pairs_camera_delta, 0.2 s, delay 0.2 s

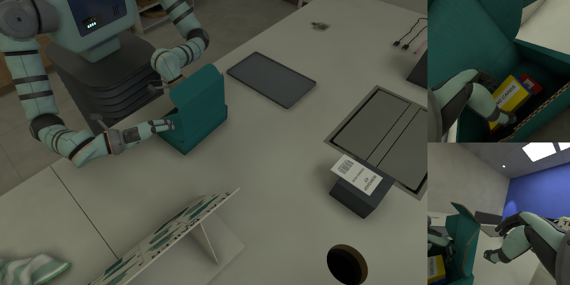R -136 -39 715, 54 -10 84, 80 -24 -55, 43, tips 12 11 104, 18 67 105, 4 67 105. L -81 -84 925, 3 61 79, -75 -52 42, 58, tips 12 -1 104, 18 -72 106, 3 -71 105. Base. Camera 1470, -3 -61 -79

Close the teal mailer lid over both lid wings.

R: position x=+0 y=+0 z=+0 grip=+1 thumb thumb_x=+0 thumb_y=-1 thumb_z=+0 index index_x=+0 index_y=+0 index_z=+0 middle middle_x=+0 middle_y=+1 middle_z=-1 | L: position x=+0 y=+0 z=+0 grip=+12 thumb thumb_x=+0 thumb_y=+3 thumb_z=+0 index index_x=+0 index_y=-9 index_z=+0 middle middle_x=+0 middle_y=-9 middle_z=+0 | base forward=+0 left=+0 turn_left=+0.0
